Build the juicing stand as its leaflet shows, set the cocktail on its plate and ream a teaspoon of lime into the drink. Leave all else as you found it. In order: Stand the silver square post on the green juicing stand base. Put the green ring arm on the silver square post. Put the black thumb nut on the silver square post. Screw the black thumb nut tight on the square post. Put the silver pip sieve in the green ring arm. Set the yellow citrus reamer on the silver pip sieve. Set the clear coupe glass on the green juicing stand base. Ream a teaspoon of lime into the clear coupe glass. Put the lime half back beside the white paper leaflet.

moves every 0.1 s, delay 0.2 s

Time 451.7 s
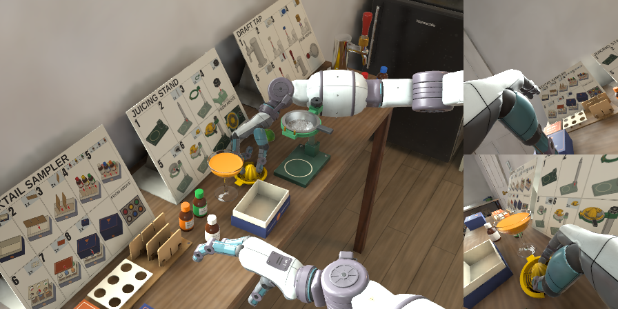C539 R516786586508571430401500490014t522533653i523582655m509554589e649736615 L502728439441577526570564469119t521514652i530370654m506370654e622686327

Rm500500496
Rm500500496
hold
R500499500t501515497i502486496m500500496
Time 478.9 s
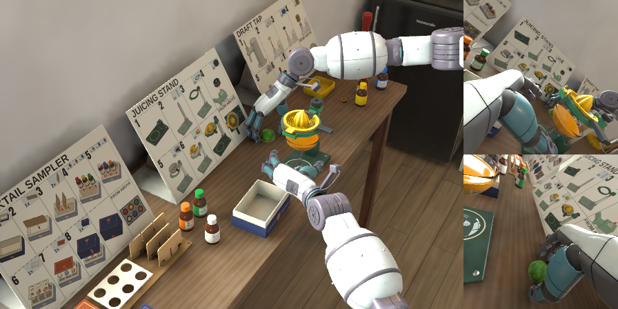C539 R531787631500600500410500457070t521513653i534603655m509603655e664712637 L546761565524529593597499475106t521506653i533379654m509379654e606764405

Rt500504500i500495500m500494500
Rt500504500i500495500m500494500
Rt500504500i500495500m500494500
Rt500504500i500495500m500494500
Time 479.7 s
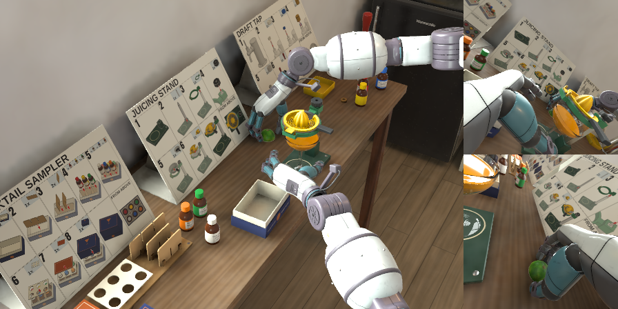C539 R531787632500600500410500457049t522521654i534591655m509589655e664712637 L546761565524529593597499475106t521506653i533379654m509379654e606764405

Rt500505500i500494500m500494500
Rt500500499i500494500m500499500
Ri500494500
Rt500508499i500498499m500496498
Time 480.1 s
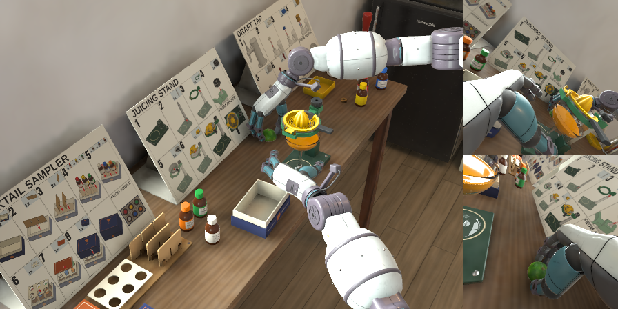C539 R531787631500600500410500457040t522524654i534584655m509584655e664712637 L546761565524529593597499475106t521506653i533379654m509379654e606764405

Rt501518497i499495498m499492497
Rt502526495i499492497m499489496
Rt501519496i499492498m499491497
Rm500490497
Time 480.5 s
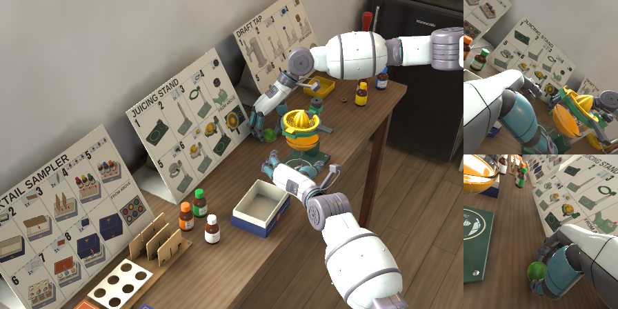C539 R531787632500600500410500457037t522526653i534584654m509584654e664712637 L546761565524529593597499475106t521506653i533379654m509379654e606764405

Ri499491498
Rt501518497
Rt501519496
hold
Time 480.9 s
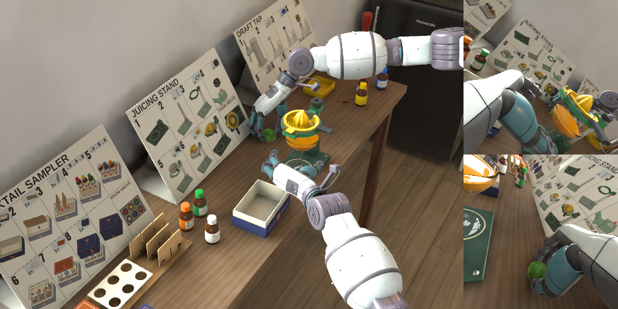C539 R531787632500600500410500457035t522528653i534583654m509583655e664712637 L546761565524529593597499475106t521506653i533379654m509379654e606764405

R500499500t501520495m499489496
R500491500i498491497
R500481500t501521495i498490497
R501466499500498500500
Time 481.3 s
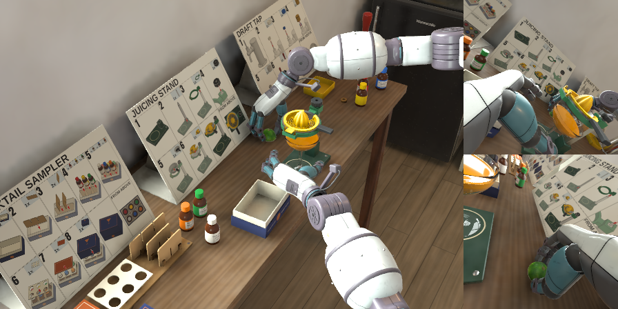C539 R531786631500600500410500457035t522528653i534583654m509583655e664712638 L546761565524529593597499475106t521506653i533379654m509379654e606764405

R502456496500496500500t502521495m500488496
R502447494500496500500t502523494i499489497e502478509
R504445491500495499500t502524494m500487495e502477509
R505445488500495499500e503478508
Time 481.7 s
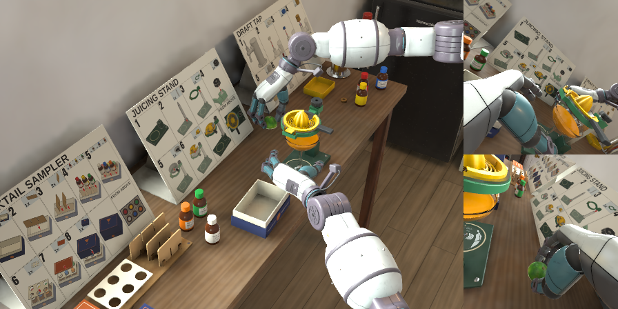C539 R532771631500600500411500454034t522528653i533583654m509583655e665708640 L546761565524529593597500475106t521506653i533379654m509379654e606764405

R507447484499495499500e503481506
R509448479499495500500e505481506
R512452473499495500500
R515457468500495499500
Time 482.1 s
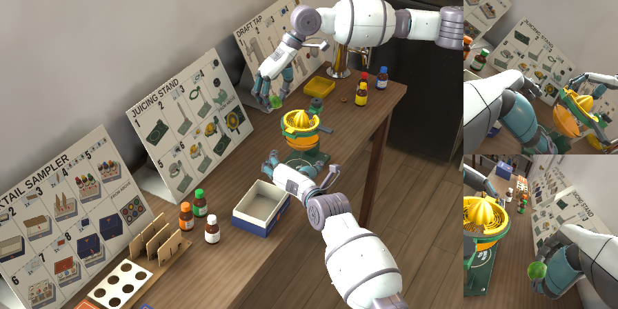C539 R534748625500600501415500448034t522528653i534583654m509583655e667699643 L546761565524529593597500475106t521506653i533379654m509379654e606764405

R517461464500495499500
R518467458499495499500
R520476454499495499500
R521486454499495499500e505494503
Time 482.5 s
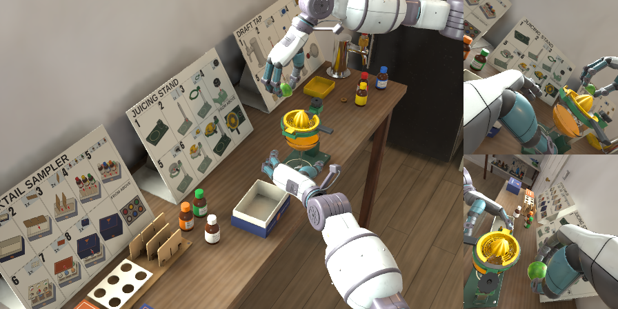C539 R542729609500600501419501441034t522528653i534583654m509583655e671692646 L546761565524529593597499475106t521506653i533379654m509379654e606763405

R520494457499495499500
R515503466
R509509477499498500500
R504508489
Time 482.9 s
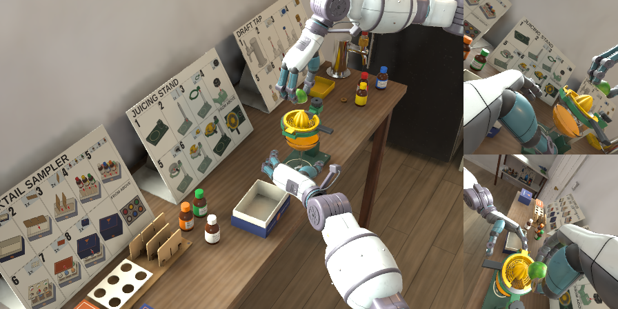C539 R549725593500600501423501437034t522528653i534583654m509583655e672690647 L546761565524529593597499475106t521506653i533379654m509379654e606764405

R501503497500499500500
hold
hold
hold
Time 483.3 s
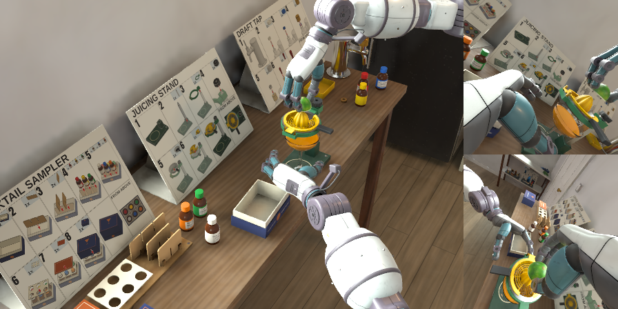C539 R551727589500600501424501435034t522528653i534583654m509583655e673691647 L546761565524529593597499475106t521506653i533379654m509379654e606764405

R500502499499499500500
R500503499499498500500
R500505499
R500505499
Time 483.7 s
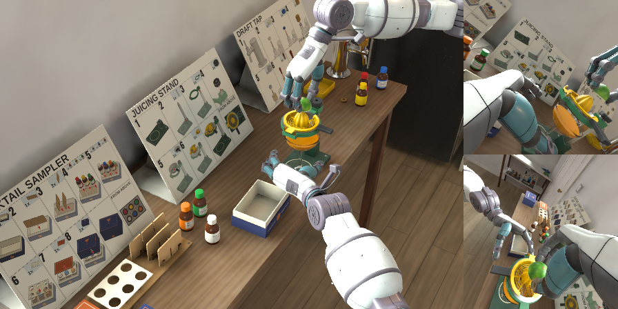C539 R551728589500600500424500435034t522528653i534583654m509583655e673692647 L546761565524529593597499475106t521506653i533379654m509379654e606764405

R500505499
R501505500
R501504500
R500503500
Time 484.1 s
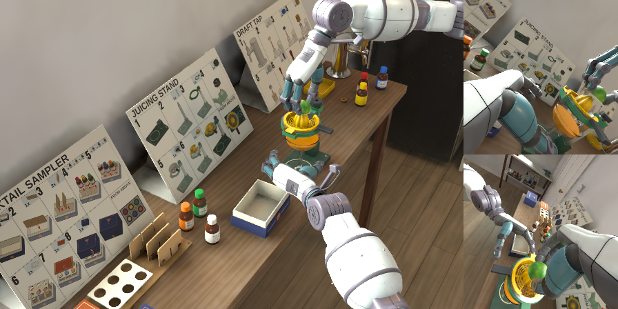C539 R551730588500600500425500434034t522528653i534583654m509583655e673693647 L546761565524529593597499475106t521506653i533379654m509379654e606764405

R500503500
R500504500
R500500500
hold
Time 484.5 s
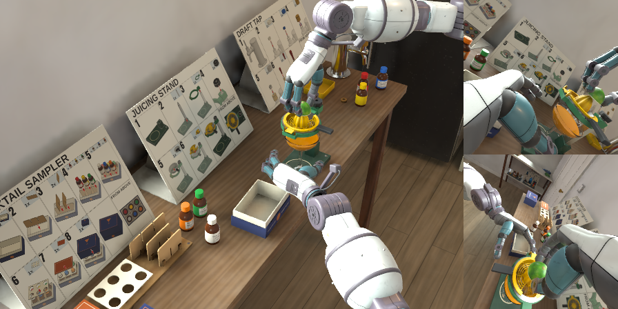C539 R551731588500600500425500434034t522528653i534583654m509583655e673693647 L546761565524529593597499475106t521506653i533379654m509379654e606764405

hold
hold
hold
hold
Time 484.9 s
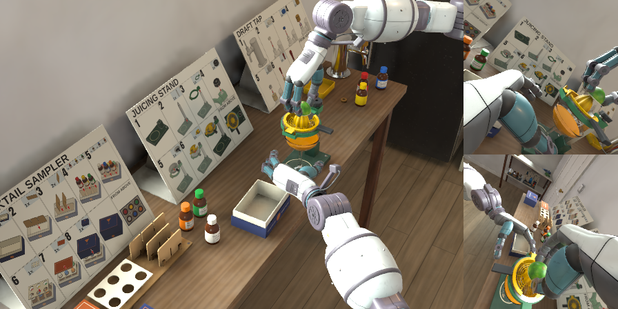C539 R551731588500600500425500434034t522528653i534583654m509583654e673693647 L546761565524529593597499475106t521506653i533379654m509379654e606764405

R500500500500501500500
R500503500500510499500
R500506501500522499500
R500508501500529500500
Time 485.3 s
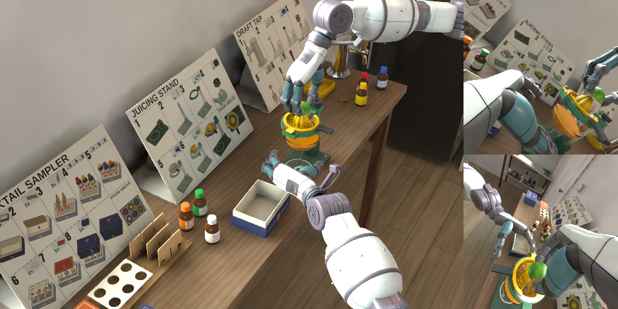C539 R551731588501600500421501438034t522528653i534583654m509583654e674693647 L546761565524529593597499475106t521506653i533379654m509379654e606764405

R501509501501531500500
R501509500501532500500
R500510500501532500500
R499510501500531500500
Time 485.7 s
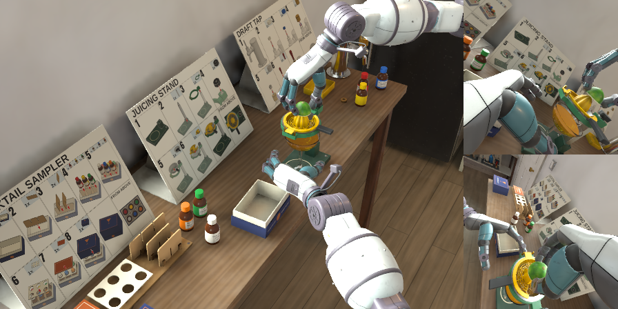C539 R551731588501600500404501471034t521528653i534583654m509583654e676692648 L547761565524529593597499475106t521506653i533379654m509379654e606763405

R500510501500531500500
R500510501501531499500
R500510500501530499500
R499510500501512499500
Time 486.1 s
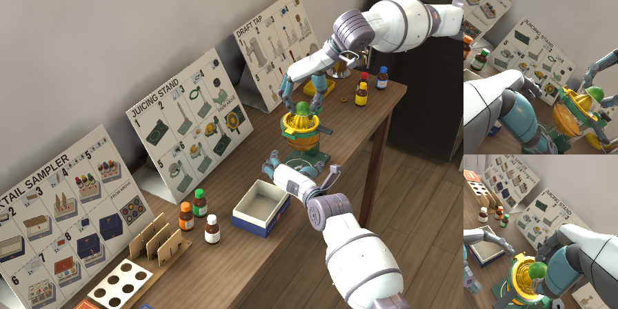C539 R551731588500600499402500522034t521528653i534582654m509583654e673694646 L547761565524529593597499475106t521506653i533379654m509379654e606764405

R500510500501487499500
R501509501500472499500
R501509502500469499500
R500509502499469499500
